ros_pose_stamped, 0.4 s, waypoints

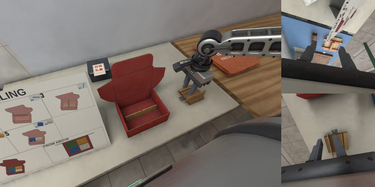R 330 -369 118, 0 0 -100, 100 -2 0, 30. L 485 328 357, -2 34 -94, -100 -4 0, 60. Base. Head -26 52. Camera 108 -33 529, 55 -27 -79, -44 -90 0
right_pose: {position: {x: 0.3302, y: -0.3694, z: 0.1180}, orientation: {x: -0.714, y: -0.700, z: -0.001, w: 0.001}}
right_gripper: {position: 0.0299}
left_pose: {position: {x: 0.4853, y: 0.3280, z: 0.3573}, orientation: {x: -0.711, y: 0.682, z: 0.125, w: 0.119}}
left_gripper: {position: 0.0597}
base: {forward: 0.0000, left: 0.0000, turn_left: 0.000}
head: {pan: -0.454, tilt: 0.906}

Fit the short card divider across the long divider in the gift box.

right_pose: {position: {x: 0.3232, y: -0.4239, z: 0.1189}, orientation: {x: -0.714, y: -0.700, z: 0.001, w: 0.000}}
left_pose: {position: {x: 0.4853, y: 0.3279, z: 0.3574}, orientation: {x: -0.711, y: 0.682, z: 0.125, w: 0.119}}
